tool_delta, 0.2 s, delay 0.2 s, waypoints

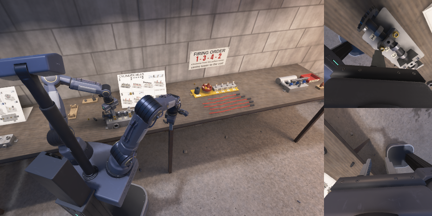R 51 852 746, 0 100 0, -27 0 -96, 40. L -389 892 906, 0 100 1, 64 0 77, 0. Base. Camera 1037, -1 68 73, 100 2 0

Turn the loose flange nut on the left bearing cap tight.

R499500500500500501500 L519523505501500501500 B500500500
